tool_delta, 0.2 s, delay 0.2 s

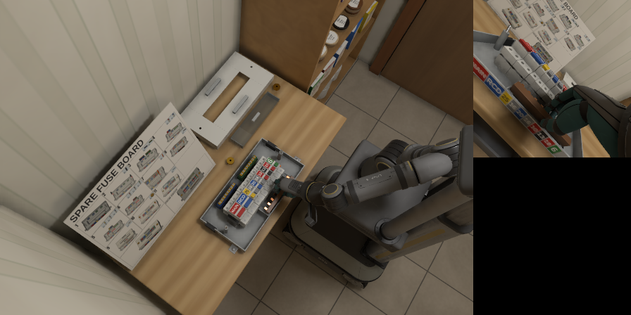R 174 1244 378, -13 99 11, -82 -17 55, 7, tips 13 29 105, 20 49 105, 5 49 105. Base. Camera 1290, 2 93 37, 100 -3 0

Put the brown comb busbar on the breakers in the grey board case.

R500500501500500500504t500498500i500502500m500502500
